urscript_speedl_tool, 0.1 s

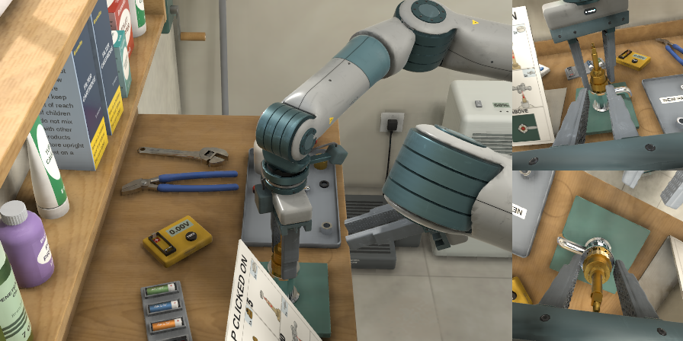R 38 827 800, 0 100 1, 23 1 -97, 50. L 149 765 794, -91 42 4, 4 0 100, 26. Base. Camera 1775, -1 62 78, 100 1 0

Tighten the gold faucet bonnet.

speedl(in_tool([-0.004, 0.000, 0.002, 0.00, 0.00, 0.00]), a=5) # right
rq_move(156) # right
speedl(in_tool([0.000, 0.000, 0.000, 0.00, 0.00, 0.00]), a=5) # left
rq_move(203) # left
set_base([0.000, 0.000, 0.00])
